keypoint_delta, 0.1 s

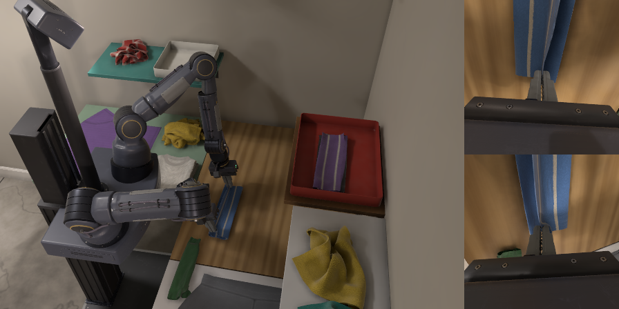R -104 1365 990, 34 94 -8, 91 -35 -21, 2. L -40 1367 1220, 22 97 -5, -95 23 21, 2. Base. Camera 2154, -1 70 72, 100 2 0

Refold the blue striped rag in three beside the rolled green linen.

R493510503501500499508496497 L494508502499501501507499499 B500500500
